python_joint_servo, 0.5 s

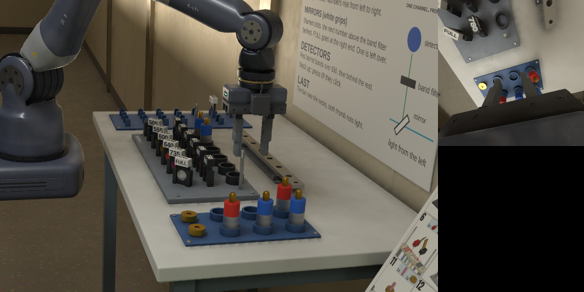R joints 42 41 66 0 72 48, 454 -357 126, 0 0 -100, 100 -1 0, 42. Torso joints 484. Base. Camera 37 -1519 505, 28 91 -29, 96 -27 6
arm.servo_j([0.737, 0.724, 1.158, 0.001, 1.254, 0.839])
arm.gripper.move(0.042)
torso.move(0.484)
base.move(0.000, 0.000, 0.000)

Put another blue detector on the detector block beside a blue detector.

arm.servo_j([0.869, 0.941, 0.815, -0.002, 1.377, 0.707])
